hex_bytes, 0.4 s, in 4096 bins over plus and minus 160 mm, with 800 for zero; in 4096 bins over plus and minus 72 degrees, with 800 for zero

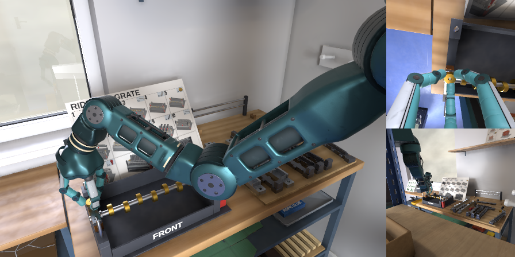R -258 453 491, 1 100 0, 99 -1 13, 20, tips 0 -19 152, 14 8 152, -17 10 152. Base. Camera 562, -1 46 89, 100 1 0

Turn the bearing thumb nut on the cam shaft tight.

7FF80080280180149BD658007D380A82481F80E7D781C808800800800
